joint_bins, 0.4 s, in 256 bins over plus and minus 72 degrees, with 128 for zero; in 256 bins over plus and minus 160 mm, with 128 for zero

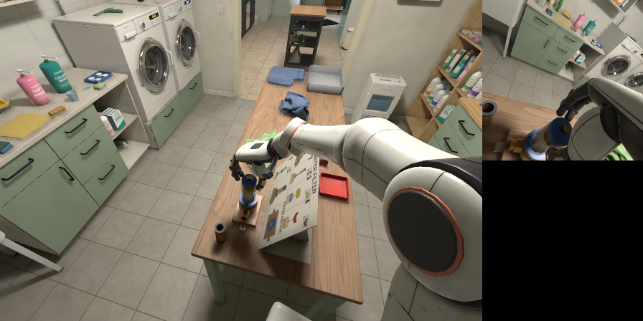R joints -34 16 110 37 42 -93, 473 412 201, 1 1 -100, 17 99 1, 64, tips 21 24 177, 34 109 178, 9 110 178, -14 57 94, -30 56 85. Torso joints 568. Camera 13 196 817, 62 33 -71, 47 -88 0

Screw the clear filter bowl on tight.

131 151 94 96 190 63 119 128 128 128 128 128 128 128 128 128 128 128 128 128 128 128 128
